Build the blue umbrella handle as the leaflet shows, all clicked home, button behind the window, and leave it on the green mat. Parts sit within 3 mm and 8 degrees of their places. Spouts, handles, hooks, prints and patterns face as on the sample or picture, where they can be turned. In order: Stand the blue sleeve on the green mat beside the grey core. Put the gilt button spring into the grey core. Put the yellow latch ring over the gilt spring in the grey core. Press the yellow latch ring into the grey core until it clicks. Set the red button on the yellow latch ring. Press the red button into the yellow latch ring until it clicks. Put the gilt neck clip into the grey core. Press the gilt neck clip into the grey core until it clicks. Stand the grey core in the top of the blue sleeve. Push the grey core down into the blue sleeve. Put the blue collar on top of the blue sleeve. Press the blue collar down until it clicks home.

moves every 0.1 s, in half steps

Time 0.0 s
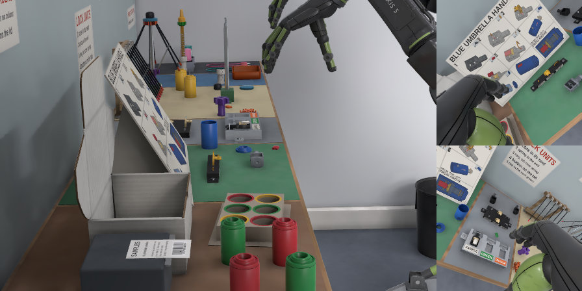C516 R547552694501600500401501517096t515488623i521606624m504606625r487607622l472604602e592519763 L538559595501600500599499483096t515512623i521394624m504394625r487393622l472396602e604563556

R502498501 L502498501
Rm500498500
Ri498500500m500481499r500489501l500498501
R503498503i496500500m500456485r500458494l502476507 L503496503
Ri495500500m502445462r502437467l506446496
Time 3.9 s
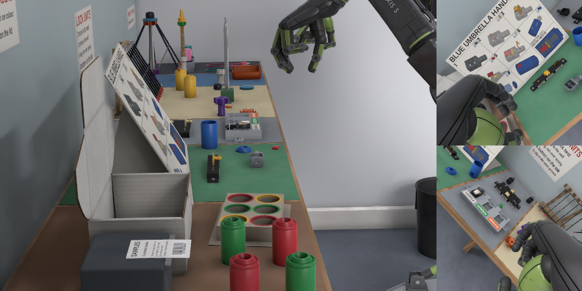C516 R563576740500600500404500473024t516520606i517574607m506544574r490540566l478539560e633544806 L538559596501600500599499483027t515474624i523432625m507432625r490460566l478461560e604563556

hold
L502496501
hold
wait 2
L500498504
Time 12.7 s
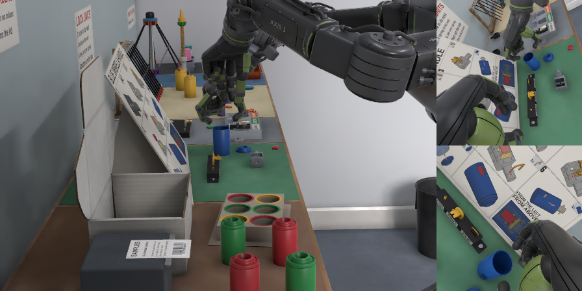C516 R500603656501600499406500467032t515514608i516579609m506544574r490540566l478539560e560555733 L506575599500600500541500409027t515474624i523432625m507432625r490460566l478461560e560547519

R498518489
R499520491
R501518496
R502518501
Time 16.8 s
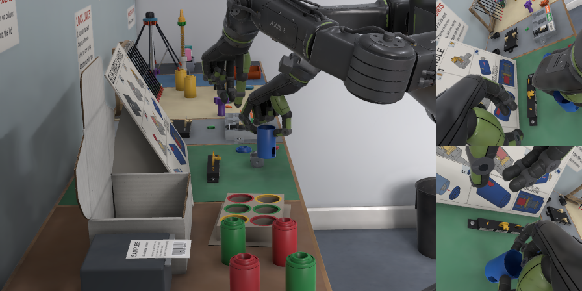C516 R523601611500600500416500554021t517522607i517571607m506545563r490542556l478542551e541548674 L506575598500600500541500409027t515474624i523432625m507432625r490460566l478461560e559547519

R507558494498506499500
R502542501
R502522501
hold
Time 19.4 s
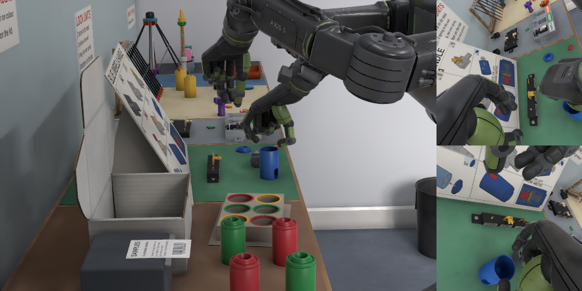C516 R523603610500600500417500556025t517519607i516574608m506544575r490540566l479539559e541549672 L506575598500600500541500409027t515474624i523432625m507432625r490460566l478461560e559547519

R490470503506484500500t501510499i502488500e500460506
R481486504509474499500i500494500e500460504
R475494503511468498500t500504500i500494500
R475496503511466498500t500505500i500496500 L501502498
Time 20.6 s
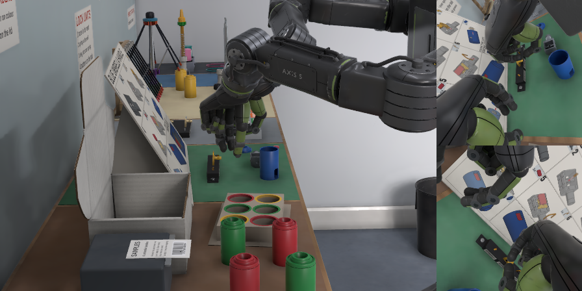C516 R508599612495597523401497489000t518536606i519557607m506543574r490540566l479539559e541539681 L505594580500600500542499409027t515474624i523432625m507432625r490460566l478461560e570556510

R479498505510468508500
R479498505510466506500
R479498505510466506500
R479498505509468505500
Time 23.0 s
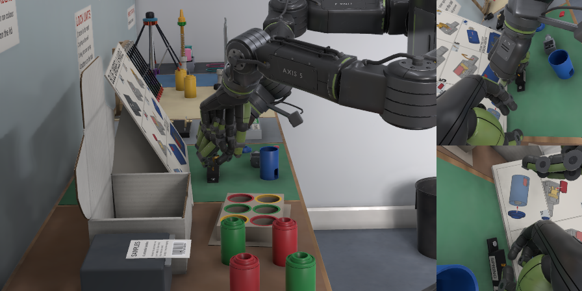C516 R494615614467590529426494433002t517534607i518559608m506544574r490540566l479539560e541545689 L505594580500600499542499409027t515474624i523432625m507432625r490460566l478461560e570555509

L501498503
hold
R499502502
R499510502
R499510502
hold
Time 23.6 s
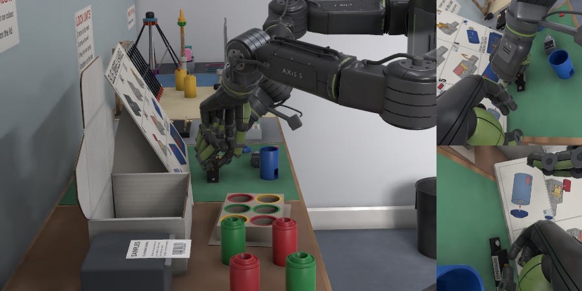C516 R494617614467590529426494433002t517534607i518559608m506544574r490540566l479539560e541547688 L505594580500600499542499409027t515474624i523432625m507432625r490460566l478461560e570555510

hold
R502498501
hold
Rt500506500i500495501
hold
Ri501495500
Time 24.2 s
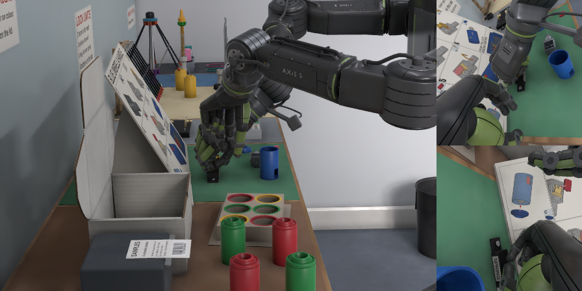C516 R493617614467590529426494433000t517539607i519555609m506543574r490540566l479539560e541547688 L505594580500600499542499409027t515474624i523432625m507432625r490460566l478461560e570555510

Rt500503500i501495499
Rt500502500
Rt500500499i500498499r500500499l500500499
Rm500500498r500500498
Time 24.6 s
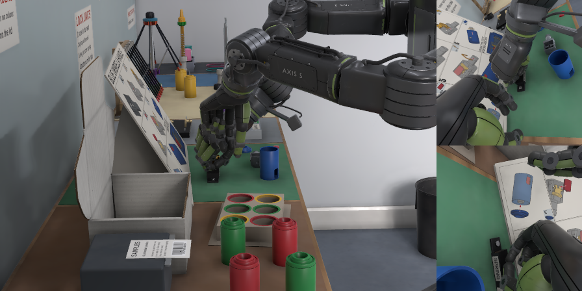C516 R494617614467590529426494433000t517539607i519553609m506543574r490540566l479539559e541547688 L505594580500600499542499409027t515474624i523432625m507432625r490460566l478461560e570555510

Rl500500498
Rt500502499i500498499m500500498r500500498
R501496503
R501490503m500500499
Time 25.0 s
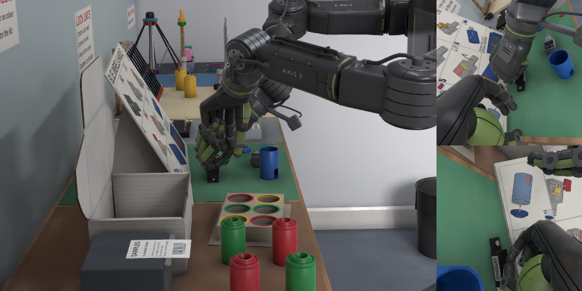C516 R493617615467590529426494433000t517539607i519553608m506544572r490540564l478539558e541547688 L505594580500600499542499409027t515474624i523432625m507432625r490460566l478461560e570555510

R504482501
R504476501t501501499
R512472509498500499500 L503498510499500504500
R529472520495500496500 L507504522496502511500
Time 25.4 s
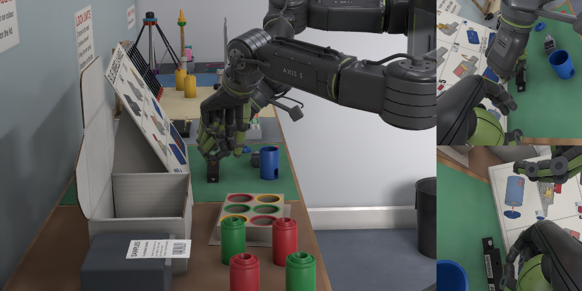C516 R495612615468590528426494433000t518539606i519553608m506544571r490540564l478539558e541544690 L505595581498600499542500409027t515474624i523432625m507432625r490460566l478461560e570555510

R548478531489500489500 L510510536490502520500
R559488542479498481500m500500501 L510514547488500525500
R565494548473498477500 L512516554487500529500
R567500549473498475500 L513518556487500529500
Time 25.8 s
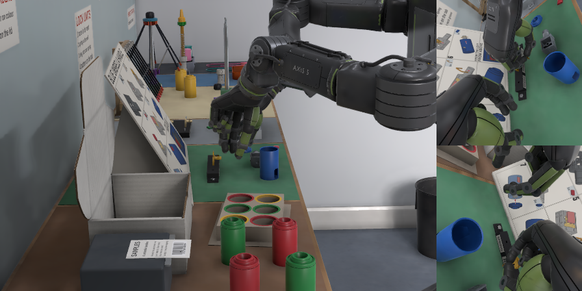C516 R509610624481597512426494434000t518539606i519553608m506543572r490540564l478539558e545543706 L507599591479597489541499409027t515474624i523432625m507432625r490460566l478461560e568556511

R560508540477498481500 L511518549491500524500
R548518531487498489500 L507522537494502515500
R531518518496498494500 L504518523497502507500
R512510507499500497500
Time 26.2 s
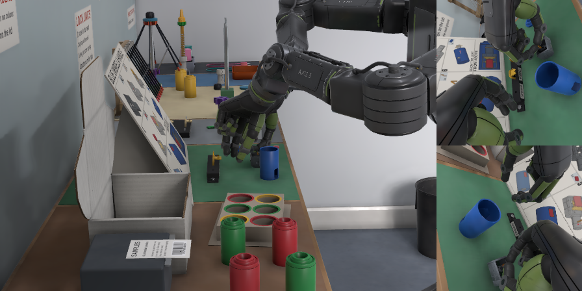C516 R518613630489599504426494433000t518539606i519553608m506543572r490540564l478539558e550546718 L507603598469594486541499409027t515474624i523432625m507432625r490460566l478461560e565559515

R504502501
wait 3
L502498501
hold
hold
R499500502
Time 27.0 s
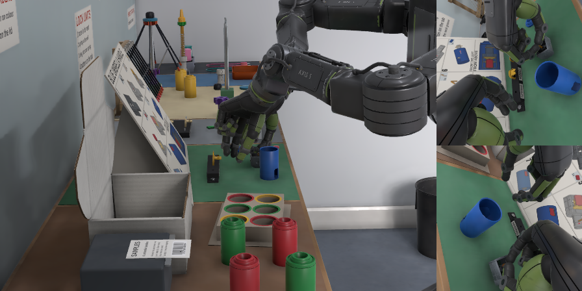C516 R518614630489599504426495433000t518539606i519553608m506543572r490540564l478539558e550547719 L507603598469594486541500409027t515474624i523432625m507432625r490460566l478461560e565559515

R498504506501498503500
R498504506503498503500
R499502504503500503500
R499500504505500504500
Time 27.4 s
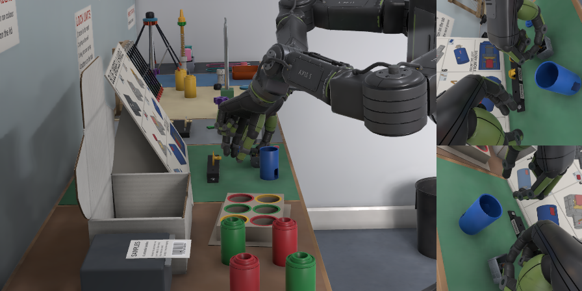C516 R517615631487599505426494433000t518539606i519553608m506543572r490540564l478539558e550547719 L507603598469594486541500409027t515474624i523432625m507432625r490460566l478461560e565559515

R501502503505500504500
R502500501508502507500
R504498500511502511500
R505498498512500513500
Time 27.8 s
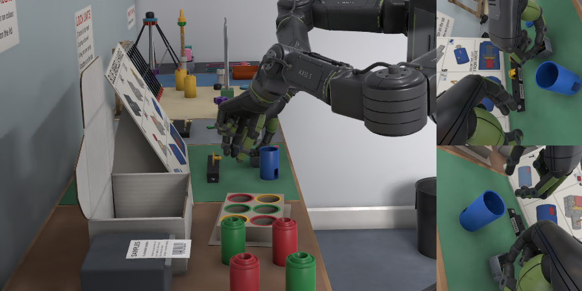C516 R517615631482598512426494433000t518539606i519553608m506543572r490540564l478539558e549547716 L507603598469594486541500409027t515474624i523432625m507432625r490460566l478461560e565559515

R503498499515500512500
R503498497515502512500
R503498497513502511500
hold
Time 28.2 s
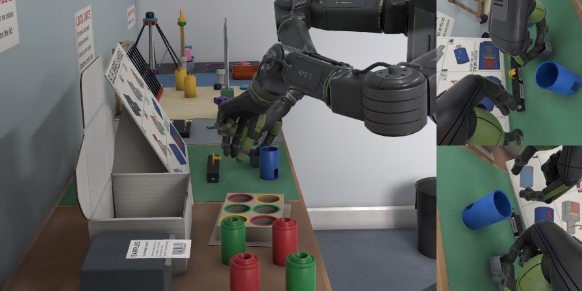C516 R517615631473594522426495433000t518539606i519553608m506543572r490540564l478539558e546546711 L507603598469594486541500409027t515474624i523432625m507432625r490460566l478461560e565559515

R502498501501500503500 L502498501
hold
hold
Rt500501500
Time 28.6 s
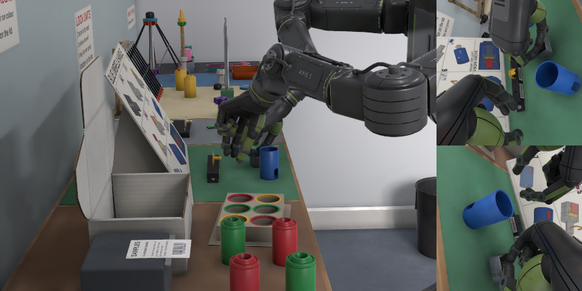C516 R517615631472593522426494433000t518539606i519553608m506543572r490540564l478539558e546546710 L507603598469594486541500409027t515474624i523432625m507432625r490460566l478461560e565559515

Ri500499500
Rt500499500i500501500
Rt500496500i500504500
Rt500498500i499505500m500500501r500500501l500500501
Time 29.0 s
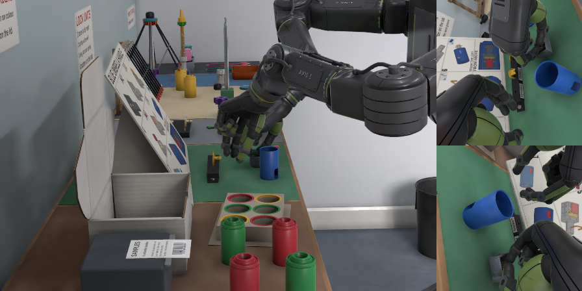C516 R517615631472594522426494433000t518538607i519554608m506544572r490540564l478539558e546546710 L507603598469594486541500409027t515474624i523432625m507432625r490460566l478461560e565559515

Rr500500502
Rm500500501
Rm500500501l501500501
R502494501r500500501 L501498503500498500500
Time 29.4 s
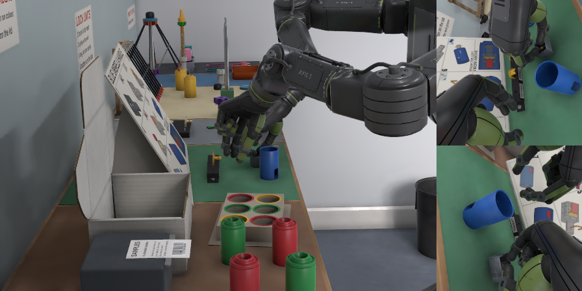C516 R517615631472594522426494433000t518537607i518557608m507543574r490540565l479539559e546546710 L507603598469594486541500409027t515474624i523432625m507432625r490460566l478461560e565559515

R502480501 L499498508503490499500
R503466503 L497498514503482497500
R507460515 L494498521507474494500
R512462530 L492498527507470492500
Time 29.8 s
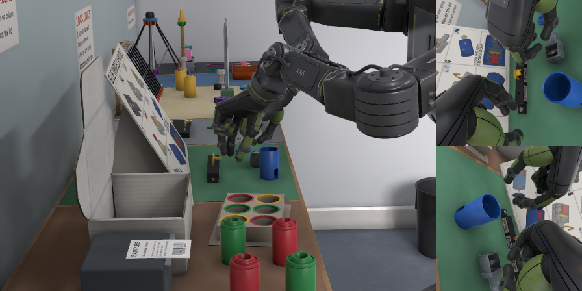C516 R518608633472593522426494433000t518537607i518558608m507543574r490540566l479539559e547543712 L506603601475596485555502416027t515474624i523432625m507432625r490460566l478461560e562560518

R519470557495498492500 L492500527507466492500e473500531
R529480582489496485500 L492500527507466494500e475502531
R532488596484496481500 L492498527507466494500
R533492598483496478500 L492498527509466493500
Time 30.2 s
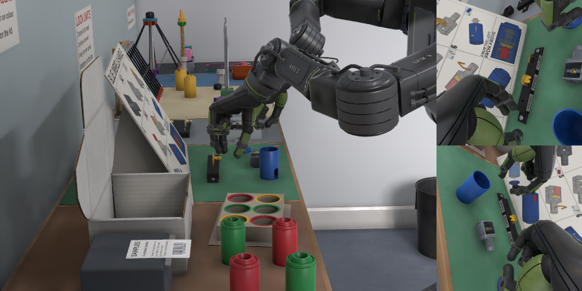C516 R523605651483598513427497431000t518537607i518558608m507543574r490540566l479539559e559539732 L504603607484598485575502434027t515474624i523432625m507432625r490460566l478461560e557561525

R532494596483496476500 L493500525508468495500
R530496591483496476500 L491500524508468495500
R523494575486496482500 L491498524508466495500
R518496554490498488500 L491498522510466497500
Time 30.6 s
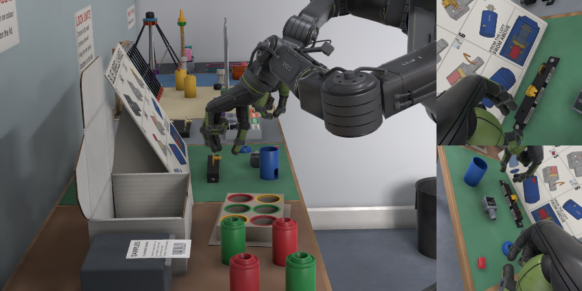C516 R529604668498600500429499430000t518537607i518558608m507543574r490540566l479539559e581540750 L502603613491599489589503455027t515474624i523432625m507432625r490460566l478461560e552564533

R509496527497498492500 L491500522511466500500
R504498506 L493500523511466498500
R501498498500500500500 L494500521510466497500
L494500521509468499500
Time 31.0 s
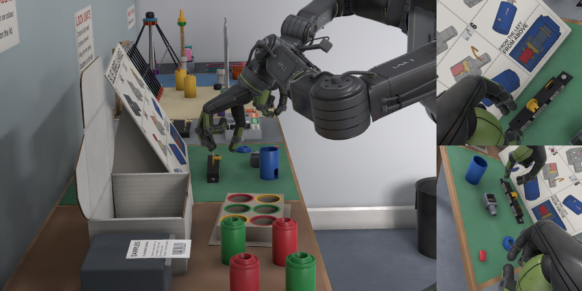C516 R530604671500600499429499429000t518537607i518558608m507543574r490540566l479539559e586541752 L500604618495600495598504480027t515474624i523432625m507432625r490460566l478461560e549567541

L493500525509468499500e486504537
L493504525510470497500
L493514525507480498500
L493520525502490501500
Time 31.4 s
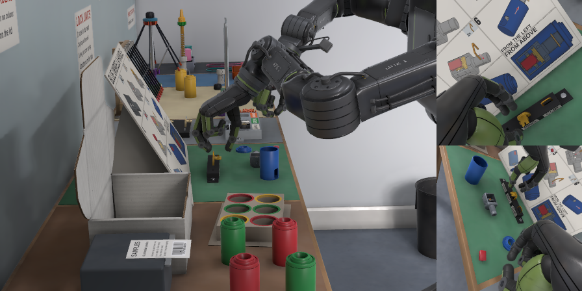C516 R530604671500600499429499429000t518537607i518558608m507543574r490540566l479539559e586541753 L498606624497600500600503499027t515474624i523432625m507432625r490460566l478461560e546569549

L497514514
hold
L501498498
hold
hold
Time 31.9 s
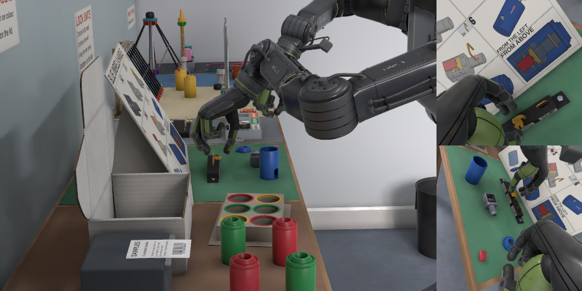C516 R530604671500600499429499429000t518537607i518558608m507543574r490540566l479539559e586541753 L497607626496600499600504500027t515474624i523432625m507432625r490460566l478461560e546570551

hold
R503498497
hold
R501498496
hold
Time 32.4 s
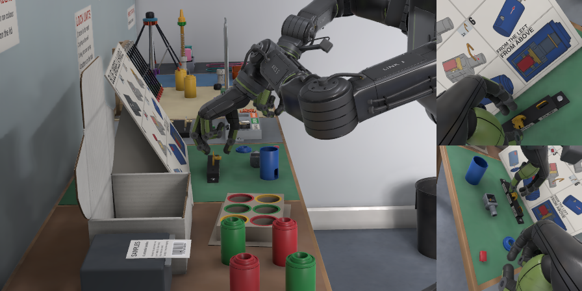C516 R530604670500600499429499429000t518537607i518558608m507543574r490540566l479539559e585541752 L498607626496600499600504499027t515474624i523432625m507432625r490460566l478461560e546570551

hold
hold
L501508498
L501516498503500499500
L501518498
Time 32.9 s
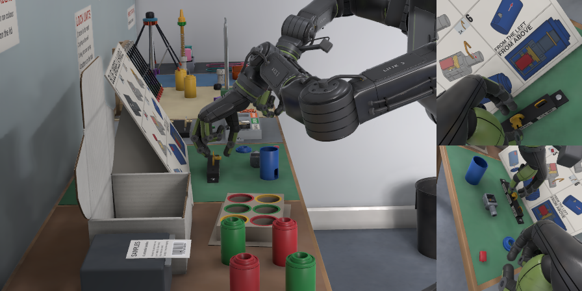C516 R530604670500600499429499429000t518537607i518558608m507543574r490540566l479539559e585541752 L497610626497600500600503499027t515474624i523432625m507432625r490460566l478461560e546571551

L501514498
hold
hold
L501498498
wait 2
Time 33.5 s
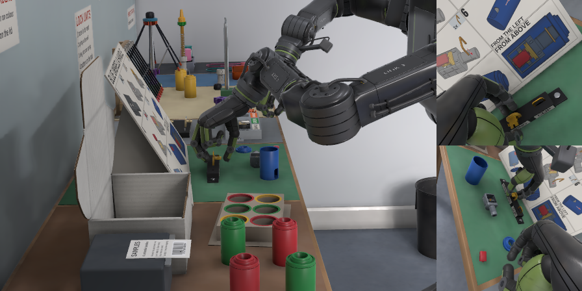C516 R530604670500600499429499429000t518537607i518558608m507543574r490540566l479539559e585541752 L497612626497600500600503499027t515474624i523432625m507432625r490460566l478461560e546572551

hold
L503498497
hold
L501498496
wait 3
Lt500494500i500504500m500504500
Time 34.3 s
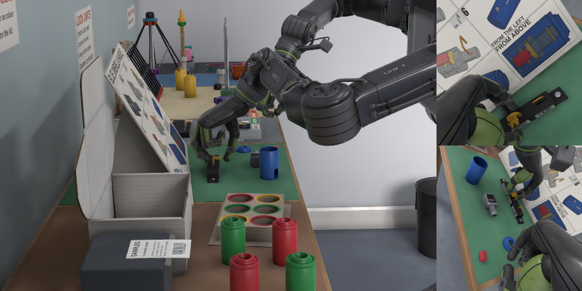C516 R530604670500600499429499429000t518537607i518558608m507543574r490540566l479539559e585541752 L497612625497600500600503499027t515474624i523432625m507432625r490460566l478461560e547572551

hold
Li500505500m500505500
Lt500496500i500505500m500505500
Lt500496500i500505500m500505500
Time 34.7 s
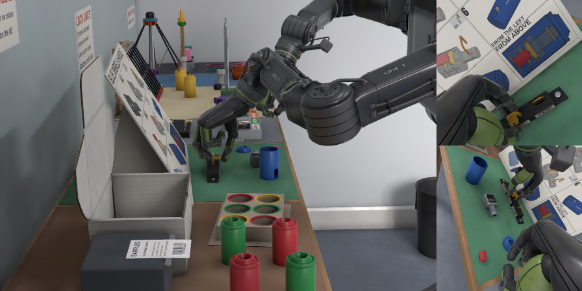C516 R530604670500600499429499429000t518537607i518558608m507543574r490540566l479539559e585541752 L497612625497600500600503499017t515469625i524437625m507437625r490460566l478461560e547572551

Lt500499500i500501500m499500500
Lt501495498i500501499m499501499r500500499l500500499
Lr500500497l501500498
Lt501494498i500504499m500503499l501500497
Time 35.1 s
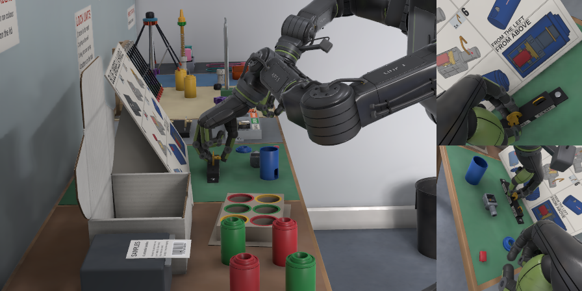C516 R530604670500600499429499429000t518537607i518558608m507543574r490540566l479539559e585541752 L497612625497600500600503499015t515468624i524438625m506437625r490460565l478461559e547572551

Lt500495499r500500497
Ll500499498
Lr500499498
hold
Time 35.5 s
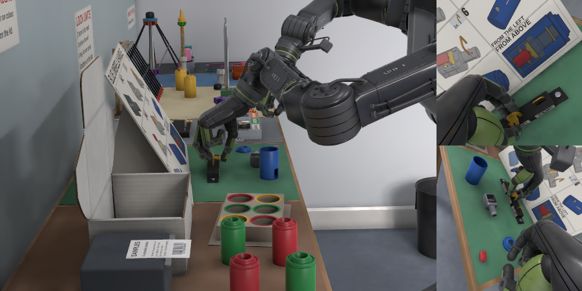C516 R530604670500600499429499429000t518537607i518558608m507543574r490540566l479539559e585541752 L497612625497600500600503499015t515468624i524438625m506438625r490460562l479460556e547572551

L503492499
L503482499t500495499i499503499
L503472499t500496499
L503470499
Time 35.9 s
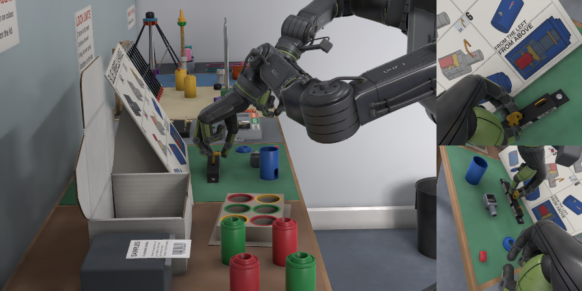C516 R530604670500600499429499429000t518537607i518558608m507543574r490540566l479539559e585541752 L497609625497600500600503500015t515469624i524439625m506438625r490459561l479460556e546571551

L506470500500502500500i499502500
L516466502m500502500
L520470503500510500500e497480490
L518484503500524500500r500500501
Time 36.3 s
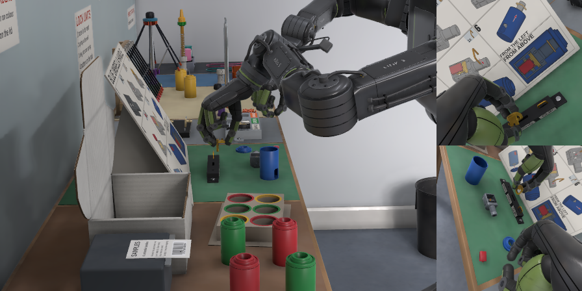C516 R530604670500600499429499429000t518537607i518558608m507543574r490540566l479539559e585541752 L500602626497600500600503496015t515469624i523438626m506438626r490459561l479460556e545567550

L515494501500532500500
L515498501501536498500l500500501
L515498501501538498500
L515498501500536500500
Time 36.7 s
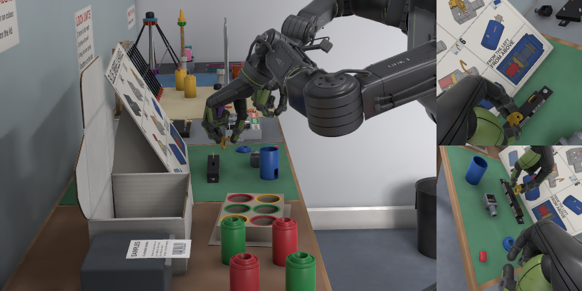C516 R530604670500600499429499429000t518537607i518558608m507543574r490540566l479539559e585541752 L503602627498600501595502469015t515469624i523438626m506438626r490459562l478460556e547567545

L515498501500536500500
L515496501501536498500
L514496503501536498500
L513498501500536500500
